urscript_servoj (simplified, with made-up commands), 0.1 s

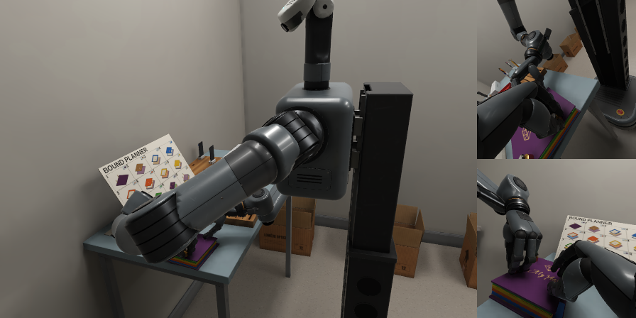R joints 8 43 -75 112 -65 -49 129, 396 29 57, 46 51 -73, 86 -5 51, 19, tips 17 29 123, 25 65 125, 6 65 125, -13 40 66. L joints 46 64 -73 96 -66 61 85, 403 131 51, 0 -1 -100, 47 88 0, 6, tips 17 -36 124, 24 -57 124, 6 -59 125, -13 -40 61. Torso joints 736. Base. Camera -22 820 639, 31 -88 -35, -95 -31 -5
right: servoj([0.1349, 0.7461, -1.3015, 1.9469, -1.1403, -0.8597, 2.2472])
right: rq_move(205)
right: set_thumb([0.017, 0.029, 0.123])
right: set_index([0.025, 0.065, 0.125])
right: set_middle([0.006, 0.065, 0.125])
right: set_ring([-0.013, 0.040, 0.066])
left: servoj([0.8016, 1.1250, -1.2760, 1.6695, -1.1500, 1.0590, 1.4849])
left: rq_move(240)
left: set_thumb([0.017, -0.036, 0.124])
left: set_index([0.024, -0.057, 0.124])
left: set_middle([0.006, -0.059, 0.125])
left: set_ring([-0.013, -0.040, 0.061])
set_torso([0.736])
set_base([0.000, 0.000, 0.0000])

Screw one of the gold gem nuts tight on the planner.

right: servoj([0.1357, 0.7404, -1.3052, 1.9219, -1.1471, -0.8551, 2.2583])
right: rq_move(150)
right: set_thumb([0.010, 0.009, 0.124])
right: set_ring([-0.013, 0.040, 0.067])
left: servoj([0.9148, 0.9842, -1.3287, 1.5278, -1.1935, 1.3493, 1.1722])
left: rq_move(255)
left: set_thumb([0.019, -0.054, 0.117])
left: set_index([0.023, -0.049, 0.121])
left: set_middle([0.006, -0.049, 0.120])
left: set_ring([-0.013, -0.040, 0.058])
set_base([0.000, 0.000, 0.0001])
